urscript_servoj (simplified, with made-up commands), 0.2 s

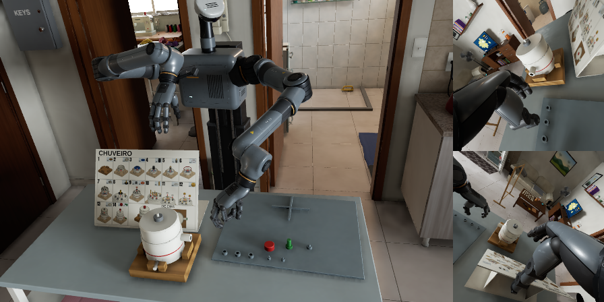R joints 93 48 -59 103 -111 94 -108, 505 25 1231, 0 0 -100, 100 0 0, 96, tips 17 -13 122, 29 106 123, 6 107 125, -18 107 121. L joints 70 67 -81 79 113 -40 -31, 679 282 991, 0 0 -100, -69 72 0, 48, tips 16 -15 123, 26 -79 125, 6 -79 125, -13 -40 66. Torso joints 744. Camera 1485 629 1717, -81 -33 -48, -34 94 -8
right: servoj([1.6207, 0.8333, -1.0312, 1.8054, -1.9370, 1.6428, -1.8799])
right: rq_move(0)
right: set_thumb([0.017, -0.013, 0.122])
right: set_index([0.029, 0.106, 0.123])
right: set_middle([0.006, 0.107, 0.125])
right: set_ring([-0.018, 0.107, 0.121])
left: servoj([1.2279, 1.1615, -1.4066, 1.3744, 1.9712, -0.7036, -0.5379])
left: rq_move(128)
left: set_thumb([0.016, -0.015, 0.123])
left: set_index([0.026, -0.079, 0.125])
left: set_middle([0.006, -0.079, 0.125])
left: set_ring([-0.013, -0.040, 0.066])
set_torso([0.744])

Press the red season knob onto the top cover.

left: servoj([1.1352, 1.2148, -1.3512, 1.3526, 2.0292, -0.7191, -0.6705])
left: rq_move(127)
left: set_thumb([0.017, -0.014, 0.124])
